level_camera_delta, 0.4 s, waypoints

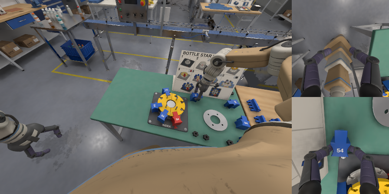R 364 573 419, 0 100 0, -20 0 -98, 33, tips 0 -25 145, 0 24 146. L -411 468 84, 0 100 0, 29 0 96, 47, tips 0 32 146, 0 -32 146. Base. Head -17 54. Camera 621, 0 82 58, 100 0 0

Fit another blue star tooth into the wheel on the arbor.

R497469500500501500486t500514496i500480493 L500500500500500500501t500500500 B500500500 E501500
